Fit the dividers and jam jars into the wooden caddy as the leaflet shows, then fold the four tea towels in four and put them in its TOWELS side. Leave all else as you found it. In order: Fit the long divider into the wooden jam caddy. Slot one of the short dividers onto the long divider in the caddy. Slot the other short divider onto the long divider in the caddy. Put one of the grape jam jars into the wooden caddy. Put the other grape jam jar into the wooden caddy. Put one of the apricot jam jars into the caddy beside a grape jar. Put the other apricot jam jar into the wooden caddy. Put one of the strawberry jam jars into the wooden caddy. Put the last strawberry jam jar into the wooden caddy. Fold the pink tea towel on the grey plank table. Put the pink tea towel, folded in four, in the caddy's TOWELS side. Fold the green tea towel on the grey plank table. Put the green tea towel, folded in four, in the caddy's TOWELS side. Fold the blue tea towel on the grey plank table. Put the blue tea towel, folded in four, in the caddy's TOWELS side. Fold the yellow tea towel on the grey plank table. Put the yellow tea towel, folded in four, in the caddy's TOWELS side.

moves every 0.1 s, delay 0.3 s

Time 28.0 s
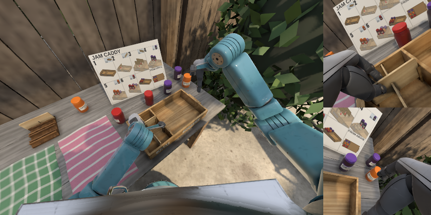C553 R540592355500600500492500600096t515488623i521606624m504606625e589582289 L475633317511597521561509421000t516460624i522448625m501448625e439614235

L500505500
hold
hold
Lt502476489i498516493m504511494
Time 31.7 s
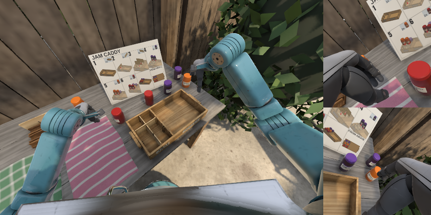C553 R540592355500600500492500600096t515488623i521606624m504606625e589582289 L421616320509598518560509421018t515470625i521437626m504437625e409608232

L451501503499500502500
L451501503
L451500502499500501500
L451500502499500501500
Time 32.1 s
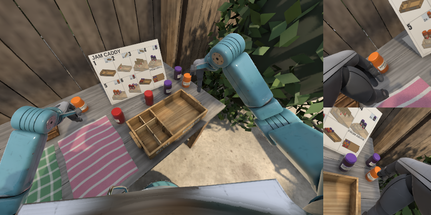C553 R540592355500600500492500600096t515488623i521606624m504606625e589582289 L401617321507598516561509421018t515470625i521437626m504437625e399603228

L451500502499500502500
L451501502499500502500
L451501502499500502500
L451500502499500501500
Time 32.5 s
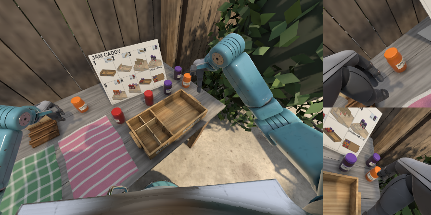C553 R540592355500600500492500600096t515488623i521606624m504606625e589582289 L380617322505599515560509420018t515470625i521437626m504437625e391597226

L451500503499500501500
L451501503499500502500
L452502503
L453506503499499501500
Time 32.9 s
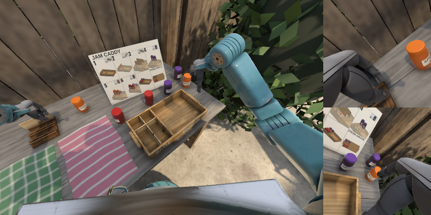C553 R540592355500600500492500600096t515488623i521606624m504606625e589582289 L360617323504599513560508420018t515470625i521437626m504437625e385591227

L455512503
L459519503500500501500
L465524503
L477528503
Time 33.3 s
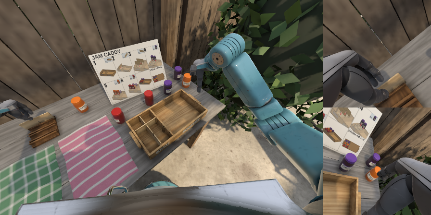C553 R540592355500600500492500600096t515488623i521606624m504606625e589582289 L340619324503599511560507420018t515470625i521437626m504437625e380585232

L489530502
L497525501
L499517500
L500509500
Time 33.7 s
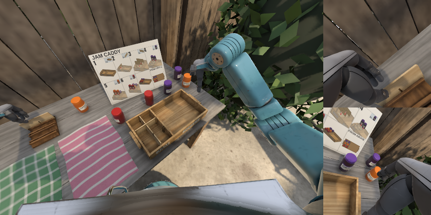C553 R540592355500600500492500600096t515488623i521606624m504606625e589582289 L327629325502599511560508420018t515470625i521437626m504437625e380582239

hold
hold
hold
Lt500494500i500506500m500504501
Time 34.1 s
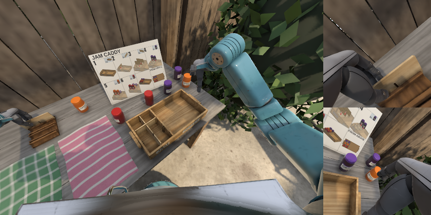C553 R540592355500600500492500600096t515488623i521606624m504606625e589582289 L327635325502599512560508420018t515470625i521437626m504437625e381584242

hold
Lt500494500i500506500m500505500
Lt500494500i500506500m500506500
Lt500495500i500506500m500506500
Lt500495500i500506500m500506500
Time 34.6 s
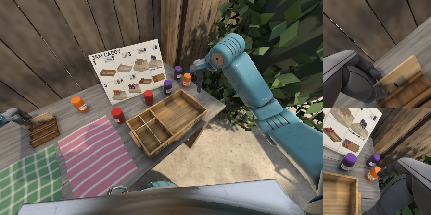C553 R540592355500600500492500600096t515488623i521606624m504606625e589582289 L327635325502599512560508420009t515465625i521442626m504440626e382584242

Lt500497499i500503499m500501499
Lt501485494i499510495m500504497
Lt503473488i498517492m501507496
Lt504466482i497522488m501511494
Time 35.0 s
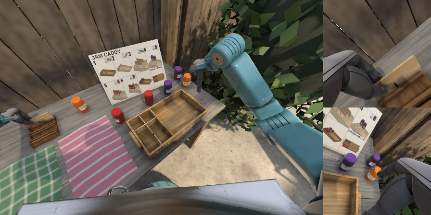C553 R540592355500600500492500600096t515488623i521606624m504606625e589582289 L327635325502599512560508420001t515462625i522446627m504446626e381584242

Lt504467483
Li496522489
Le494494497
Le490488494
Le488485494
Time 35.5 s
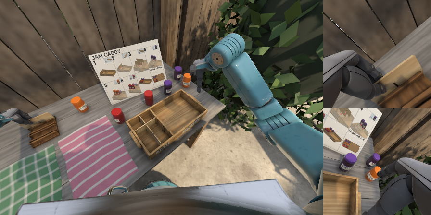C553 R540592355500600500492500600096t515488623i521606624m504606625e589582289 L327635325502599511560508420000t516459624i523447626m504446625e382584242

L500500500e489485495
Le489485496
Le490484497
Le491484498
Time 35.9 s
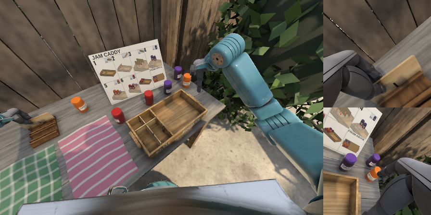C553 R540592355500600500492500600096t515488623i521606624m504606625e589582289 L327635325502599511560508420000t515459624i522447626m504446625e378580240

L500497500e492486498
L500491500e493489496
L502483500
L505475499
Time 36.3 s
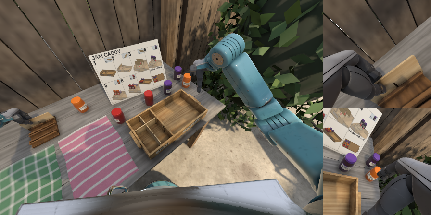C553 R540592355500600500492500600096t515488623i521606624m504606625e589582289 L327636325502599511560508420000t515459624i522447626m504446625e374574239

L512469498
L523467497
L532468497
L538471496
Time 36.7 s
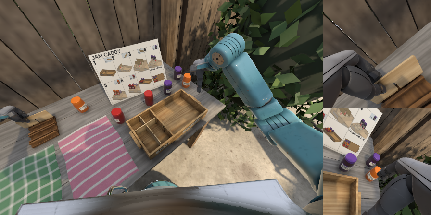C553 R540592355500600500492500600096t515488623i521606624m504606625e589582289 L327629325502599512560508420000t515459624i522447626m504446625e371568236

L541476495
L544484495
L547491495
L548496495
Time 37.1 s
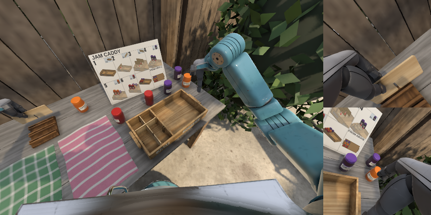C553 R540592355500600500492500600096t515488623i521606624m504606625e589582289 L339616324501599512560509420000t515459624i522447626m504446625e367558228

L549499495
L549500495
L549501495
L549501496
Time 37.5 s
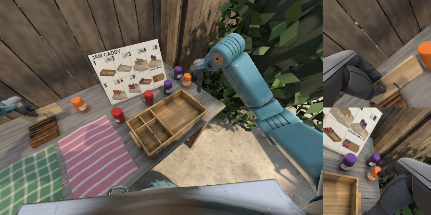C553 R540592355500600500492500600096t515488623i521606624m504606625e589582289 L358611322501599512560509420000t515459624i522447626m504446625e365550225

L549500496
L550500495
L549500495500500500500
L549501495e515532517
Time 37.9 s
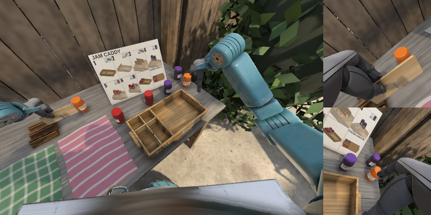C553 R540592355500600500492500600096t515488623i521606624m504606625e589582289 L379611319501599512560509420000t515459624i522447626m504446625e366558225

L550501495e518532520
L550501495e520529523
L549501495t505468483i497523488m500510495e523528526
L549500496500500500500e526528527
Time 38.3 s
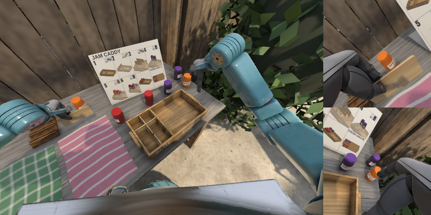C553 R540592355500600500492500600096t515488623i521606624m504606625e589582289 L399611317501599512560509420000t515459624i522447626m504446625e372572231

L549500496e531529527
L550500495e534527527
L545501495500500500500e533523525
L534501496e526516519
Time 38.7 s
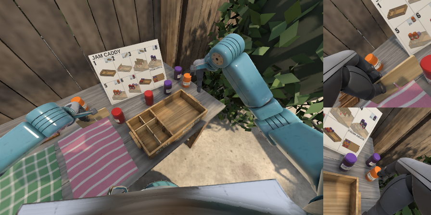C553 R540592355500600500492500600096t515488623i521606624m504606625e589582289 L420612315501599512560509421000t515459624i522447626m503446625e381584241

L525500498500500499500e518508515
L523499499500501499500e499481528
L522500498e485456543
L521501498e487443552
